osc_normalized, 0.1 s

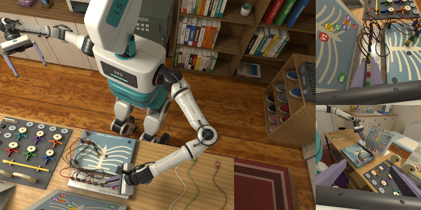R 309 -432 353, 42 79 -44, 88 -47 0, 128. L 560 171 105, 33 -62 -71, -88 -47 0, 11. Base. Camera 639 459 1145, -48 -24 -84, -47 88 2

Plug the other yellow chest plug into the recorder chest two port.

[0.000, 0.000, 0.000, 0.000, 0.000, 0.000, -1.00, 0.003, 0.007, -0.025, -0.018, 0.004, 0.000, 1.00, 0.000, 0.000, 0.000]
